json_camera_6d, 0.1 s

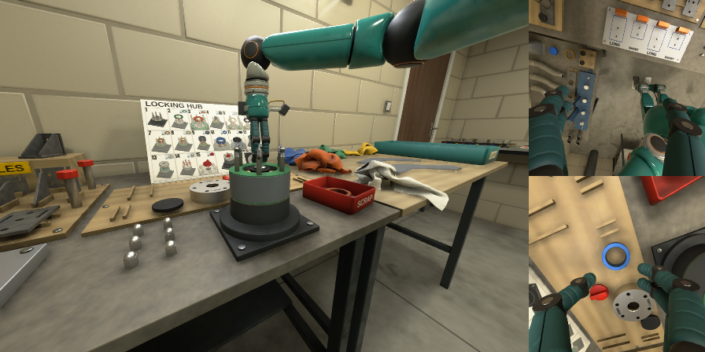R -19 -55 470, 0 97 25, 20 25 -95, 58, tips 0 -39 146, 12 37 147, -12 37 147. L -460 -192 -229, 0 97 26, 77 -17 62, 126, tips 0 75 145, 12 -74 147, -12 -74 147. Base. Head -40 15. Camera 1018, 0 -97 -26
{"right": {"position": [-0.019, -0.055, 0.470], "rotation": [0.979, -0.050, 0.198, 0.204, 0.250, -0.947], "gripper": 0.058, "thumb": [0.000, -0.039, 0.146], "index": [0.012, 0.037, 0.147], "middle": [-0.012, 0.037, 0.147]}, "left": {"position": [-0.460, -0.192, -0.229], "rotation": [-0.643, -0.203, 0.739, 0.766, -0.166, 0.621], "gripper": 0.126, "thumb": [0.000, 0.075, 0.145], "index": [0.012, -0.074, 0.147], "middle": [-0.012, -0.074, 0.147]}, "base": [0.000, 0.000, 0.000], "head": [-0.698, 0.262]}

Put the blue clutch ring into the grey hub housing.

{"right": {"position": [-0.019, -0.035, 0.478], "rotation": [0.979, -0.049, 0.198, 0.204, 0.255, -0.945], "gripper": 0.069, "thumb": [0.000, -0.043, 0.146], "index": [0.012, 0.043, 0.147], "middle": [-0.012, 0.042, 0.146]}, "left": {"position": [-0.460, -0.192, -0.229], "rotation": [-0.643, -0.203, 0.739, 0.766, -0.167, 0.621], "gripper": 0.126, "thumb": [0.000, 0.075, 0.145], "index": [0.012, -0.074, 0.147], "middle": [-0.012, -0.074, 0.147]}, "base": [0.000, 0.000, 0.000], "head": [-0.697, 0.262]}
